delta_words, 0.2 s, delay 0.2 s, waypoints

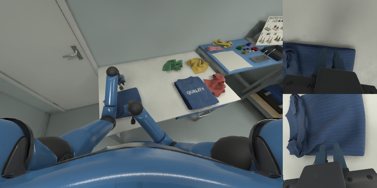R -86 647 302, -26 86 44, 94 11 33, 18. L -169 646 521, 6 94 33, 97 -14 21, 18. Base. Head 0 57. Camera 1572, 0 84 54, 100 0 0

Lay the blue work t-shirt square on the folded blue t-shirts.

R right 3 away 1 tipaway 0 L right 4 tipaway 0 B500499499 E501500
